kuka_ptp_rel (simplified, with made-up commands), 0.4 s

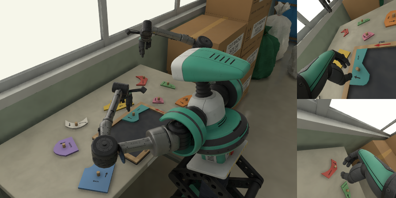R joints 134 38 -92 81 -109 106 -99, 628 -248 217, 0 0 -100, 67 -74 0, 22, tips 15 28 125, 24 65 125, 6 66 125, -10 40 66, -21 39 60. L joints 103 61 -73 125 92 -61 13, 468 76 76, 0 -9 -100, -59 80 -8, 23, tips 15 -27 124, 24 -65 125, 7 -65 125, -10 -40 62, -21 -40 55. Torso joints 134. Base. Camera -287 948 891, 49 -68 -55, -81 -59 1

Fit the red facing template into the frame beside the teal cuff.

R: PTP_REL {A1 -6.28, A2 -6.34, A3 -7.29, A4 -13.74, A5 -0.97, A6 2.60, A7 19.47}
R: GRIP(22.1)
L: PTP_REL {A1 3.71, A2 2.39, A3 -0.38, A4 -3.37, A5 -11.85, A6 -8.59, A7 21.45}
L: GRIP(22.5)
L: SET_ring({ring_x 0.2, ring_y 0.4, ring_z 1.3})
L: SET_little({little_x -0.5, little_y -0.2, little_z 1.5})
